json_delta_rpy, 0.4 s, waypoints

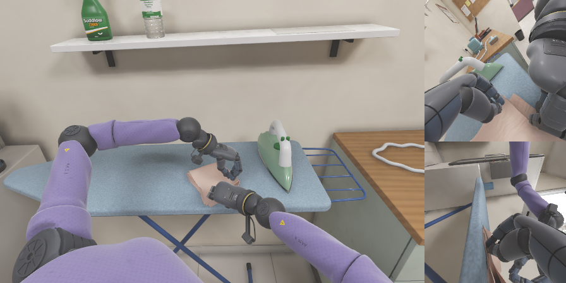R 524 269 898, 42 65 -63, -48 76 45, 0, tips 17 37 105, 26 43 107, 7 43 107. L 590 283 933, 8 -4 -100, -82 57 -9, 0, tips 17 -38 103, 26 -45 107, 7 -45 107. Camera 143 -130 1420, 58 63 -51, 72 -70 -5

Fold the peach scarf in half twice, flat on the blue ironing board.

{"right": {"position": {"x": 0.5, "y": -0.5, "z": -3.2}, "rotation": {"roll": -0.3, "pitch": 0.0, "yaw": 0.0}, "thumb": {"thumb_x": 1.0, "thumb_y": 10.1, "thumb_z": -3.9}, "index": {"index_x": 0.0, "index_y": -8.6, "index_z": -4.1}, "middle": {"middle_x": 0.0, "middle_y": -5.5, "middle_z": -2.7}}, "left": {"position": {"x": 12.4, "y": 5.6, "z": -6.4}, "thumb": {"thumb_x": -0.1, "thumb_y": 0.9, "thumb_z": -0.3}, "index": {"index_x": 0.0, "index_y": 0.9, "index_z": -1.0}, "middle": {"middle_x": 0.0, "middle_y": -0.2, "middle_z": 0.0}}}
